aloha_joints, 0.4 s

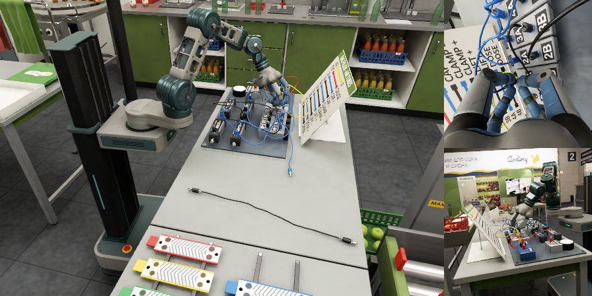R joints 12 -69 28 98 45 38 -87, 612 199 949, 51 -24 -83, -23 89 -40, 15, tips 0 -20 156, 14 0 154, 0 14 154, -19 0 156. Torso joints 568. Base. Camera 563 -1046 1584, -13 80 -59, 99 16 -1
[0.212, -1.205, 0.489, 1.718, 0.789, 0.665, -1.513, 0.09, 0.000, -0.020, 0.156, 0.014, 0.000, 0.154, 0.000, 0.014, 0.154, -0.019, 0.000, 0.156, 0.568, 0.000, 0.000, 0.000]

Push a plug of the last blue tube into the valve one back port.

[0.225, -1.223, 0.513, 1.749, 0.773, 0.619, -1.464, 0.07, 0.000, -0.016, 0.155, 0.014, 0.000, 0.154, 0.000, 0.014, 0.154, -0.014, 0.000, 0.153, 0.568, 0.000, 0.000, 0.000]
